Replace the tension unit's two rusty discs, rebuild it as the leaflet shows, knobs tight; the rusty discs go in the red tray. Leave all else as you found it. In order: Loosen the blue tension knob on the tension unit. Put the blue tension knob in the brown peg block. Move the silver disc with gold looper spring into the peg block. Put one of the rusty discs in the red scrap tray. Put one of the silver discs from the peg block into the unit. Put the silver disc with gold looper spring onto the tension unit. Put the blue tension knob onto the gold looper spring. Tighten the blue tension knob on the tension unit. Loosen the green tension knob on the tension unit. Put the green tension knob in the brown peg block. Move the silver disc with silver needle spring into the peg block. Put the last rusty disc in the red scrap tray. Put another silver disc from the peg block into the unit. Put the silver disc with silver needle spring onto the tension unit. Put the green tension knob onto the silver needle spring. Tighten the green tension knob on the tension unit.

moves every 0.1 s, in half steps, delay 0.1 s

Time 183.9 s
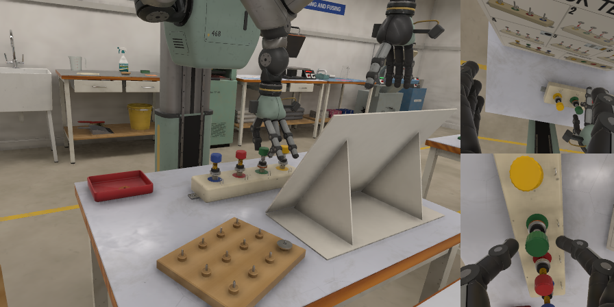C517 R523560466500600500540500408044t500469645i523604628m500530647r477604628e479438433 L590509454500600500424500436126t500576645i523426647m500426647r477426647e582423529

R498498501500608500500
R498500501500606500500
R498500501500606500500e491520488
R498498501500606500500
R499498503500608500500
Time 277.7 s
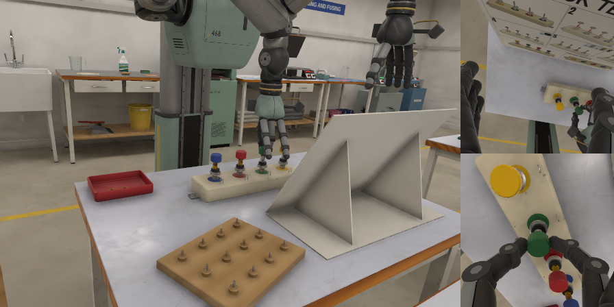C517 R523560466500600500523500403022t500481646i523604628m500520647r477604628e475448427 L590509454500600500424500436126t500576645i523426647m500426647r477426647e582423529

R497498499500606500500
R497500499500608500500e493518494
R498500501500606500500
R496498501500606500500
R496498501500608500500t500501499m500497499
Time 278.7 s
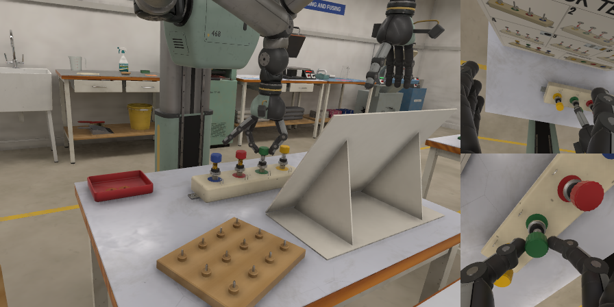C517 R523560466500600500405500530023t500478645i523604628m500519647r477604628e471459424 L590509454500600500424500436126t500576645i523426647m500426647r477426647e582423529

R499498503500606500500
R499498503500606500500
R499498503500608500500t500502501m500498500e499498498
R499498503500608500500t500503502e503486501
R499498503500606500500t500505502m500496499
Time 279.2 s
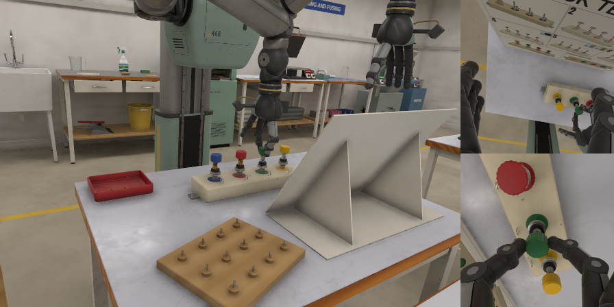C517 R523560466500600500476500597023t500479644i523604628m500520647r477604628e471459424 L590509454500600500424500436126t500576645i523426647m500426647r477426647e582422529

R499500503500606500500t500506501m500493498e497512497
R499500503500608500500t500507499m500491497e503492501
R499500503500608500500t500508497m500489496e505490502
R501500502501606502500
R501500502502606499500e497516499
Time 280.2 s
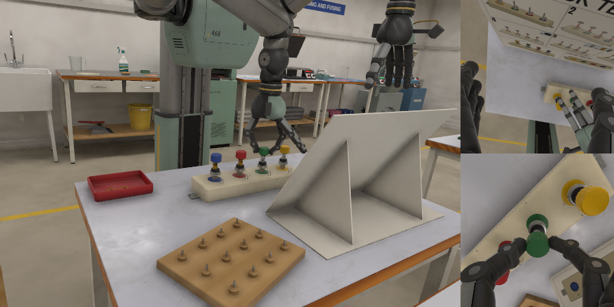C517 R523560466500600500598500479024t500478645i523604628m500520647r477604628e471459424 L590509454500600500424500436126t500576645i523426647m500426647r477426647e582423529

R498498501500562500500t500507497m500490498e488546492
R496498501500522500500t500509499m500490497
hold
hold
Rt500491500m500510500
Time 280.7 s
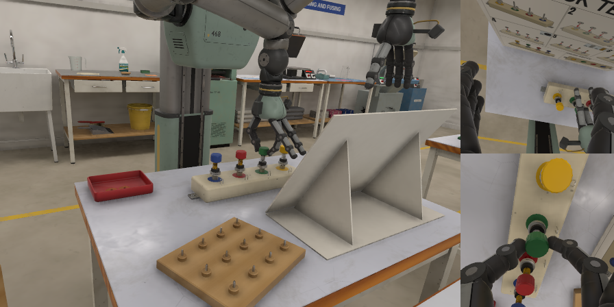C517 R523560466500600500577500436023t500479644i523604628m500519647r477604628e470466423 L590509454500600500424500436126t500576645i523426647m500426647r477426647e582423529

Rt500483499m500511499
Rt500482498m500511499
Rt500490500m500508500
Rt500500501m500502500
Rt500504502
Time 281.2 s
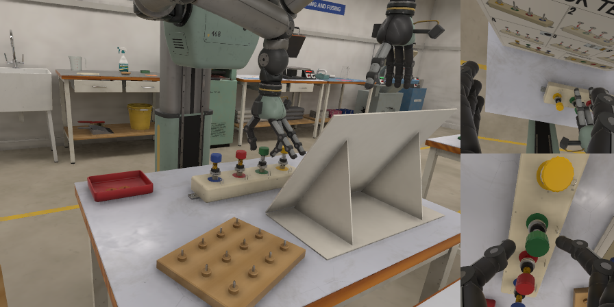C517 R523560466500600500577500437049t500464643i523604628m500531646r477604628e470466423 L590509454500600500424500436126t500576645i523426647m500426647r477426647e582423529

Rt500505501m500498500
hold
hold
hold
R499498503500456500500e511466506
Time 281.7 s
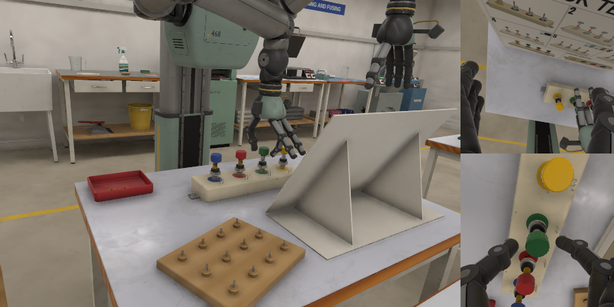C517 R523560466500600500577500437044t500468645i523604628m500530647r477604628e470466423 L590509454500600500424500436126t500576645i523426647m500426647r477426647e582423529

R499498503500410500500
R501496502499394498500
R499498503500392500500e506482504
R498498501500392500500
R498498501500392500500
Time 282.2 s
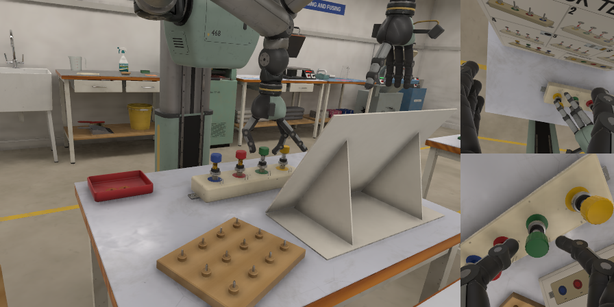C517 R523560466500600500599500515044t500469645i523604628m500530647r477604628e471459424 L590509454500600500424500436126t500576645i523426647m500426647r477426647e582422529

R499498503499392498500e507480506
R499498503499392498500
R499498503500392500500
R498498501498394501500
R498498501499394498500
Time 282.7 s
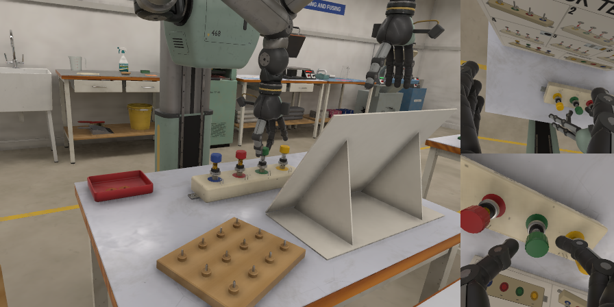C517 R523560466500600500538500592044t500469645i523604628m500530647r477604628e473454426 L590509454500600500424500436126t500576645i523426647m500426647r477426647e582422529

R498498501499394498500
R500498500500392500500
R499498503498392501500
R499498503499394498500
R501498502500392500500e507480508
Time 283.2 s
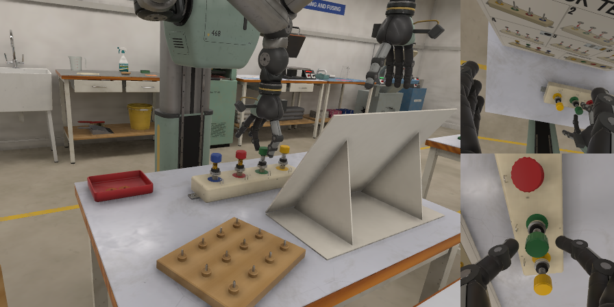C517 R523560466500600500441500581044t500469645i523604628m500530647r477604628e474450427 L590509454500600500424500436126t500576645i523426647m500426647r477426647e582422529

R498500501500392500500
R501498502499394498500
R499498503499394498500e511478513
R499498503500392500500
R499498503500394500500
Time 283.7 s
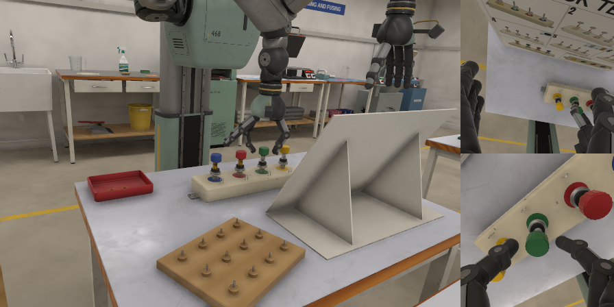C517 R523560466500600500400500502044t500469645i523604628m500530647r477604628e476444429 L590509454500600500424500436126t500576645i523426647m500426647r477426647e582423529

R499498503499392498500
R501498502499392498500e512478515
R498498501500394500500
R499498503500394500500
R499498503499394498500e507496508
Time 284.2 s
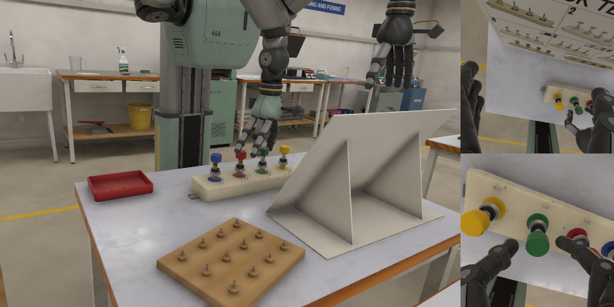C517 R523560466500600500454500411044t500469645i523604628m500530647r477604628e478438433 L590509454500600500424500436126t500576645i523426647m500426647r477426647e582423529

R499498503499392498500
R498498501500390500500
R499498503500392500500
R499498503499402498500
R499498503499438498500
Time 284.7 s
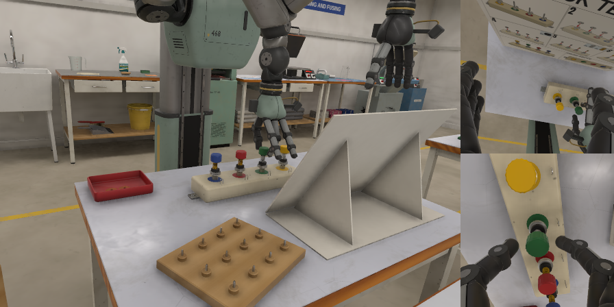C517 R523560466500600500543500410044t500469645i523604628m500530647r477604628e480435435 L590509454500600500424500436126t500576645i523426647m500426647r477426647e582423529

R498498501500478500500
hold
hold
R499500503t500508500m500492500
Rt500514500m500489500
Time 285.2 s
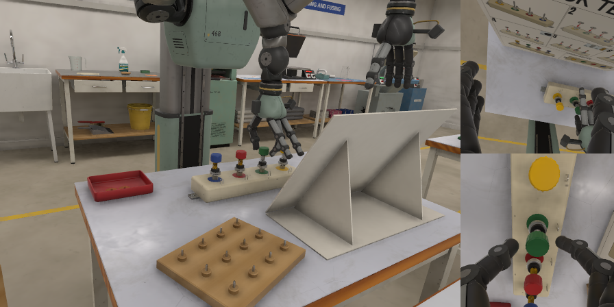C517 R523560466500600500566500425043t500469645i523604628m500529647r477604628e481433436 L590509454500600500424500436126t500576645i523426647m500426647r477426647e582423529

Rt500512500m500488500
hold
Rt500505500m500493500
Rt500508499m500489498
Rt500511499m500486497
Rt500513498m500483495
Rt500515496m500482494
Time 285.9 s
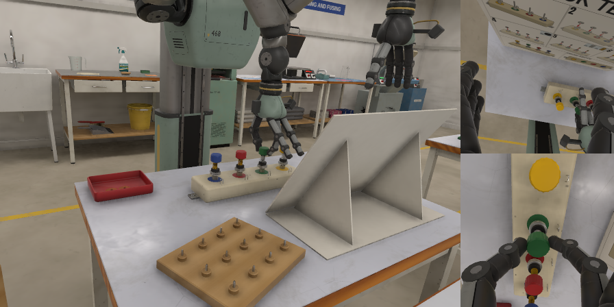C517 R523560466500600500566500425022t500480647i523604628m500520648r477604628e481433436 L590509454500600500424500436126t500576645i523426647m500426647r477426647e582423529

Rt500516494
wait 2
R499500498498544501500e501506497
R499500498500590500500
R499500498500604500500
R497500499500606500500
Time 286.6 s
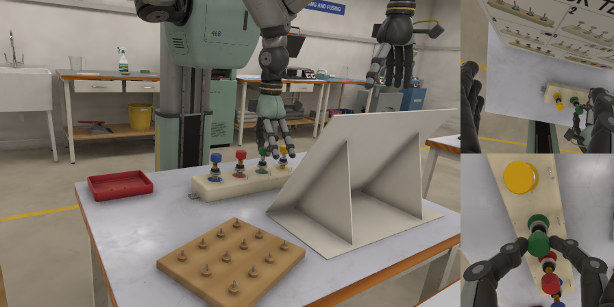C517 R523560466500600500529500404022t500481646i523604628m500521648r477604628e480435435 L590509454500600500424500436126t500576645i523426647m500426647r477426647e582423529

R497500499500608500500e493520488
R496500500501608502500
R496500500501608502500
R496500500500606500500
R494500500500606500500e491522488
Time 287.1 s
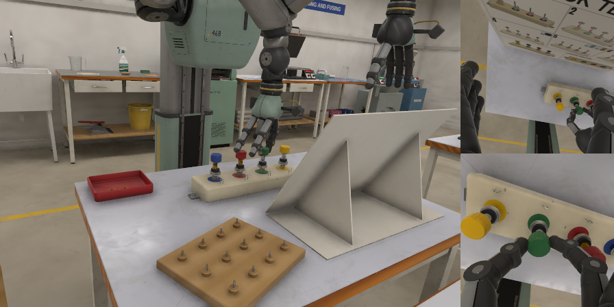C517 R524560466500600500434500425022t500481646i523604628m500521648r477604628e477441431 L590509454500600500424500436126t500576645i523426647m500426647r477426647e582423529

R494500502500606500500
R494500502501608502500
R494500502501608502500
R495500504500606500500e492518490
R495500504500604500500
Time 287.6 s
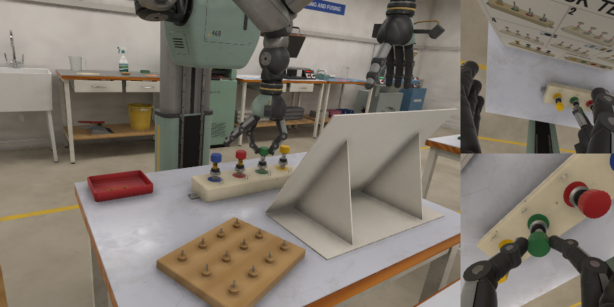C517 R523560465500600499401500517022t500481646i523604628m500520648r477604628e475447428 L590509454500600500424500436126t500576645i523426647m500426647r477426647e582422529

R496500506502604499500
R496500506502608499500e493522492
R498500505503606501500
R498500507501606502500
R498500507500606500500
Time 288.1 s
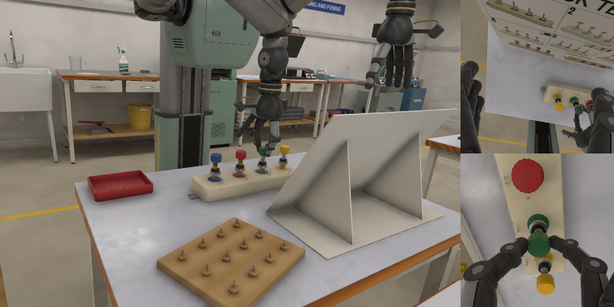C517 R523560465500600500461500592022t500481646i523604628m500520648r477604628e473452426 L590509454500600500424500436126t500576645i523426647m500426647r477426647e582422529

R500500506500608500500e499518496
R500500506500606500500
R501500504500606500500
R501500504502606499500e494520496
R501500504502608499500
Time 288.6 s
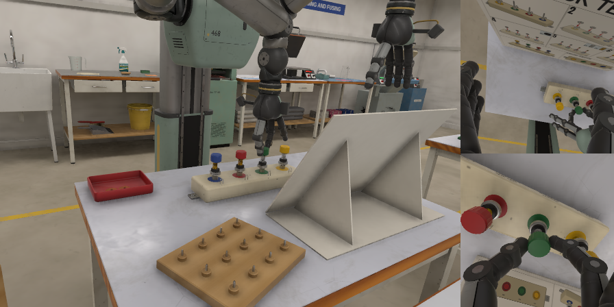C517 R522560466500600500557501582022t500481646i523604628m500521648r477604628e472457425 L590509454500600500424500436126t500576645i523426647m500426647r477426647e582422529

R503500503500608500500e505502502
R503500501500608500500e506490504
R503500501500606500500
R503500501500606500500
R502500499500608500500e499514498
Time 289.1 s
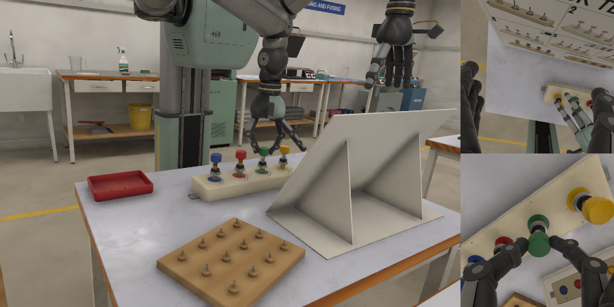C517 R523560466500600500600500495022t500481646i523604628m500521648r477604628e471458424 L590509454500600500424500436126t500576645i523426647m500426647r477426647e582423529

R501500497500598500500
R501502497500562500500
R501500497498522501500
hold
hold
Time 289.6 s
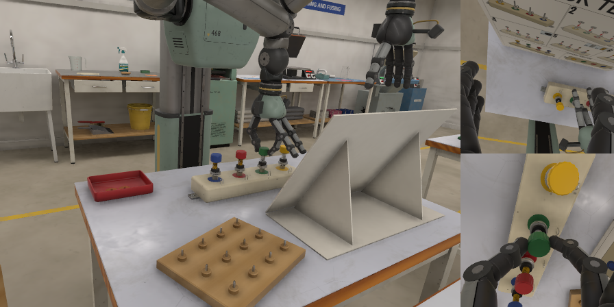C517 R523560467500600500580500441022t500481646i523604628m500521648r477604628e471461424 L590509454500600500424500436126t500576645i523426647m500426647r477426647e582423529

Rt500490500m500508500
Rt500482499m500512500
Rt500484498m500513500
Rt500483498m500508500
Rt500496499m500501499
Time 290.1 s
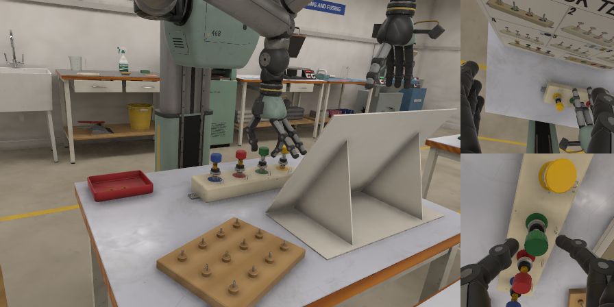C517 R523560466500600500581500441047t500467645i523604628m500531648r477604628e471461424 L590509454500600501424500436126t500576645i523426647m500426647r477426647e582423529

Rt500502500m500497499
Rt500506501m500497499
R499500503t500505500m500498499
hold
Rt500502500
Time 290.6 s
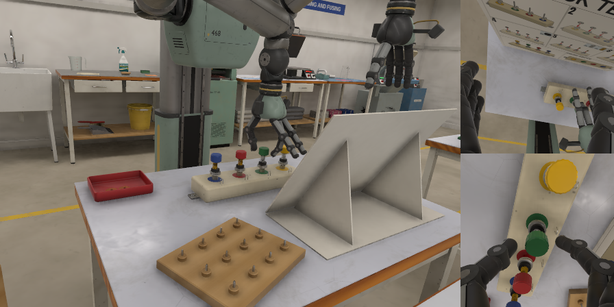C517 R523560466500600499581500441045t500467645i523604628m500530647r477604628e471461424 L590509454500600500424500436126t500576645i523426647m500426647r477426647e582422529

hold
hold
R499498503500454500500
R499498503500410500500
R499498503499394498500e503480503
R499498503499394498500
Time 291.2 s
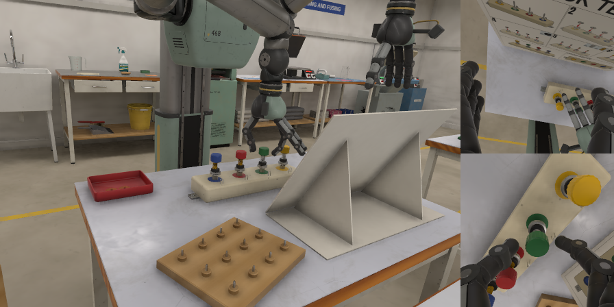C517 R523560466500600500596500471043t500469645i523604628m500529647r477604628e471460424 L590509454500600500424500436126t500576645i523426647m500426647r477426647e582422529

R498498501500394500500
R498498501500394500500e503484503
R498498501500394500500
R499498503500394500500
R499500503500394500500e507478506
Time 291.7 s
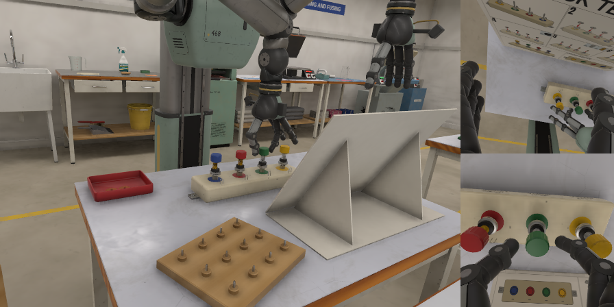C517 R523560466500600500569500573043t500469645i523604628m500529647r477604628e472455425 L590509454500600500424500436126t500576645i523426647m500426647r477426647e582422529

R499498503499392498500
R498498501499392498500
R498498501498394501500
R498498501498394501500e509480507
R501498502500392500500
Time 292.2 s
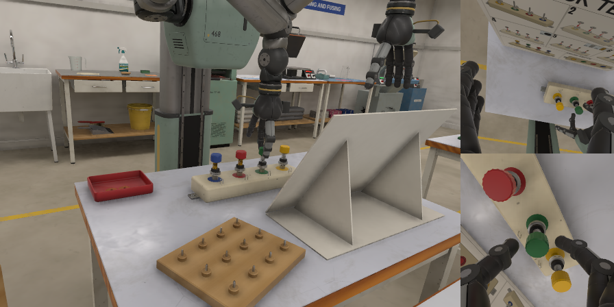C517 R523560466500600500475500597043t500469645i523604628m500529647r477604628e474450427 L590509454500600500424500436126t500576645i523426647m500426647r477426647e582423529

R499500503500392500500e507476508
R501500502499394498500
R501498502499396498500
R498498501500394500500
R499498503500392500500e511478513
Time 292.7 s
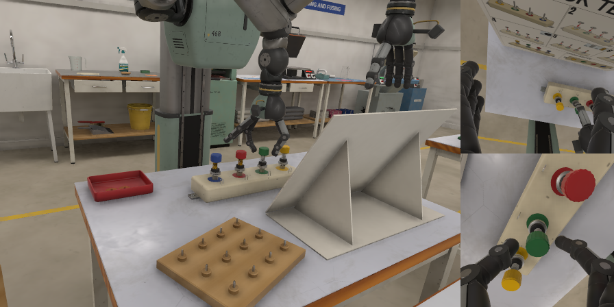C517 R523560466500600500404500529043t500469645i523604628m500529647r477604628e476444429 L590509454500600500424500436126t500576645i523426647m500426647r477426647e582423529

R499498503500394500500
R499498503499394498500
R499498503499392498500
R498498501500394500500e503498503
R499500503500394500500
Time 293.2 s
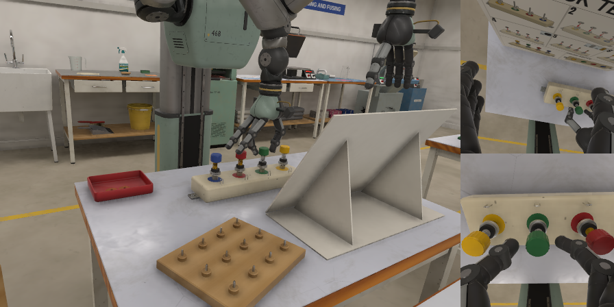C517 R523560466500600500425500434043t500469645i523604628m500529647r477604628e478439432 L590509454500600500424500436126t500576645i523426647m500426647r477426647e582423529

R499500503499394498500
R499498503499396498500e499504498
R499498503500392500500
R498498501500392500500
R501498502499394498500
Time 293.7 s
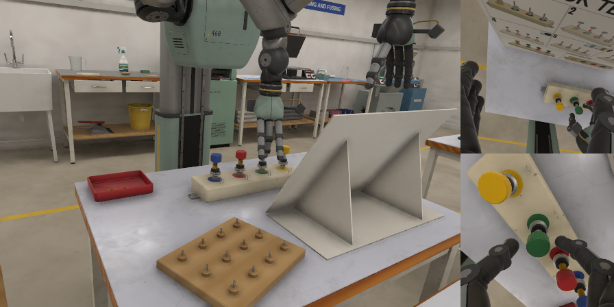C517 R523560466500600500506500400043t500469645i523604628m500529647r477604628e479438433 L590509454500600500424500436126t500576645i523426647m500426647r477426647e582422529

R499498503497402499500
R499498503498440501500
R498498501500478500500
hold
hold
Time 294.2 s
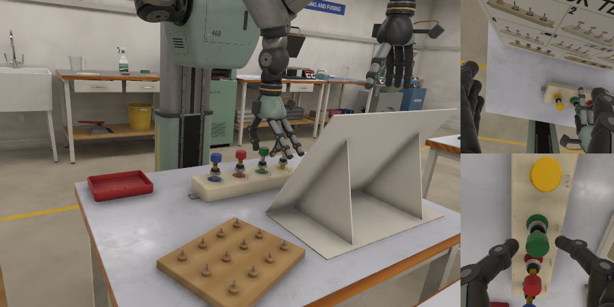C517 R523560466500600500568500426043t500469645i523604628m500529647r477604628e481435435 L590509454500600500424500436126t500576645i523426647m500426647r477426647e582423529

Rt500510500m500491500
Rt500513500m500488500
Rm500489500
hold
Rt500506499m500493499
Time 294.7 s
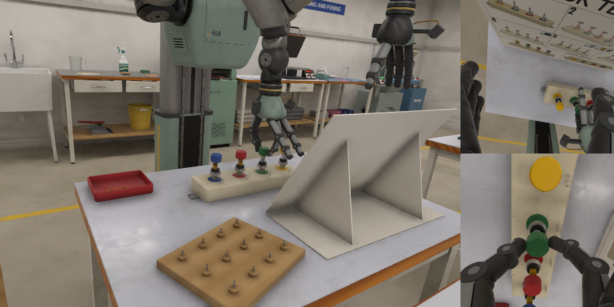C517 R523560466500600500567500426024t500479646i523604628m500520648r477604628e480435435 L590509454500600500424500436126t500576645i523426647m500426647r477426647e582423529

Rt500509499m500490498
Rt500512498m500486497
Rt500514497m500483495
Rt500515495m500482494
Rt500516493
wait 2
R500500500500546500500
R500500500500590500500
R500500500500604500500
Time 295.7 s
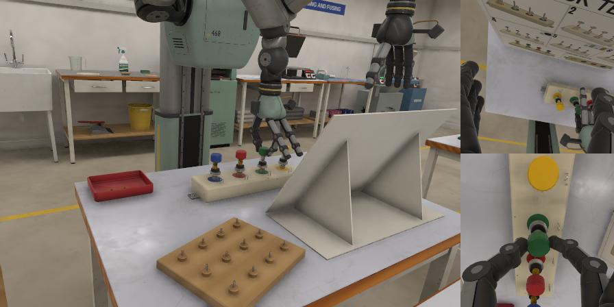C517 R523560466500600500556500417022t500481646i523604628m500520648r477604628e480436434 L590509454500600500424500436126t500576645i523426647m500426647r477426647e582423529

R500500500501608502500
R499500498501608502500e490522487
R497500499500606500500
R497500499500606500500
R496500500500606500500e491522488
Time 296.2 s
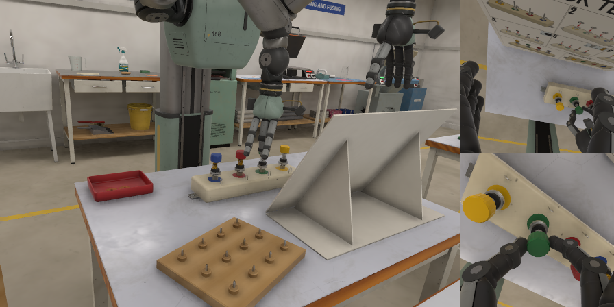C517 R523560466500600500460500408022t500481646i523604628m500520648r477604628e477442431 L590509454500600500424500436126t500576645i523426647m500426647r477426647e582423529

R496500500500608500500
R496500501500608500500
R496500501502606499500e493520492
R496500501502606499500
R494500502500606500500
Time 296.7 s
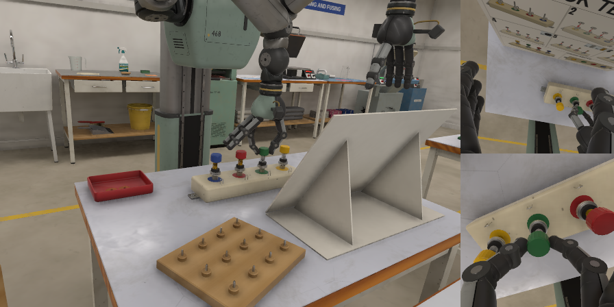C517 R523560466500600500401500486022t500481646i523604628m500520648r477604628e475447428 L590509454500600500424500436126t500576645i523426647m500426647r477426647e582423529

R496500501501608502500
R497500503501608502500e495518493
R495500504500606500500
R495500504500604500500
R497500503500606500500
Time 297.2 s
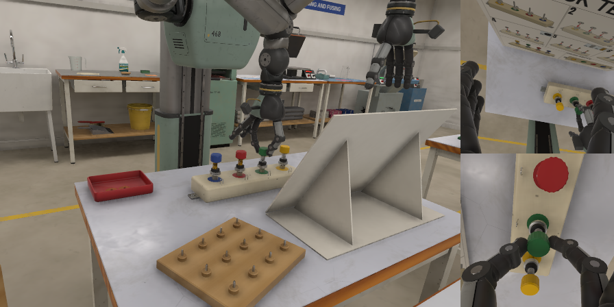C517 R523560466500600500435500576022t500481646i523604628m500520648r477604628e473453426 L590509454500600500424500436126t500576645i523426647m500426647r477426647e582423529

R498500505500606500500e496518495
R498500505500608500500
R500500504500606500500
R500500504500608500500e496520495
R500500504500606500500e503500501
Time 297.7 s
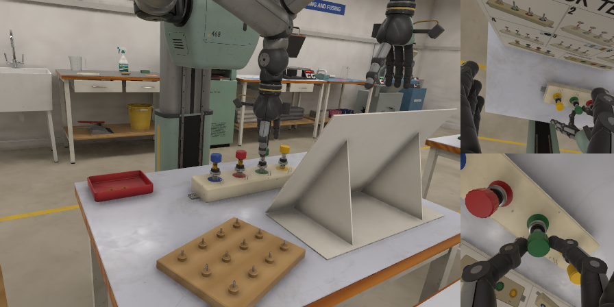C517 R523560466500600500521500598022t500481645i523604628m500520648r477604628e471458424 L590509454500600500424500436126t500576645i523426647m500426647r477426647e582423529

R500500504500606500500e505490502
R501500504500606500500
R501500502500606500500e497514497
R501500502500606500500e503498501
R501500502500606500500e506490504
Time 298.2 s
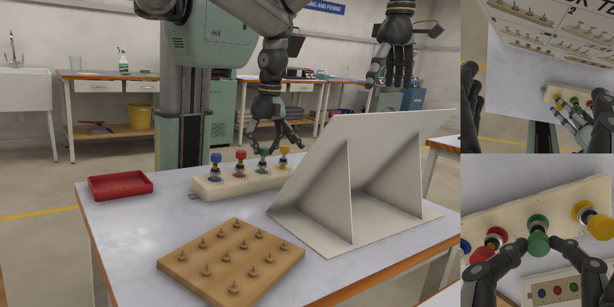C517 R523560466500600500594500534022t500481645i523604628m500520648r477604628e471459424 L590509454500600500424500436126t500576645i523426647m500426647r477426647e582423529

R503500501500608500500
R502500499500602500500
R500500500500562500500
R500500500500522500500e503498501
hold
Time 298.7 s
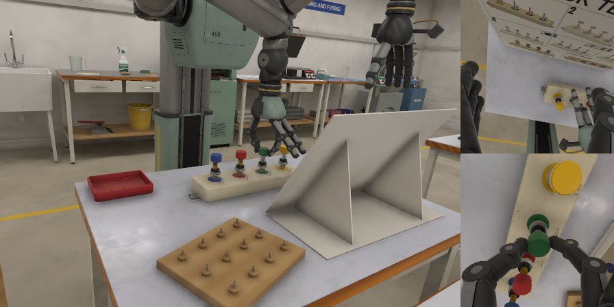C517 R523561466500600500583500444022t500481645i523604628m500520648r477604628e471461424 L590509454500600500424500436126t500576645i523426647m500426647r477426647e582423529

hold
Rt500490500m500510500
Rt500481499m500512500
Rt500482498m500512500
Rt500484499
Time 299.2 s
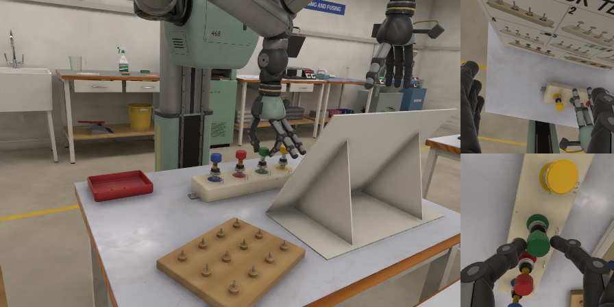C517 R523561466500600500580500440034t500475645i523604628m500526648r477604628e471460424 L590509454500600500424500436126t500576645i523426647m500426647r477426647e582423529

Rt500497500m500501499
Rt500503501m500498499
Rt500506501
hold
Rt500503500
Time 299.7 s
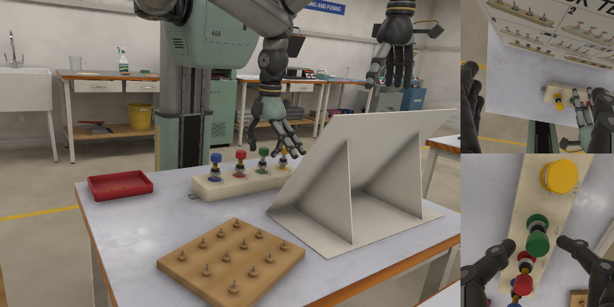C517 R523561466500600500580500440047t500466645i523604628m500531647r477604628e471460424 L590509454500600500424500436126t500576645i523426647m500426647r477426647e582423529

hold
hold
R499498503500454500500
R499498503500410500500
R499498503498394501500m500499499e511482506
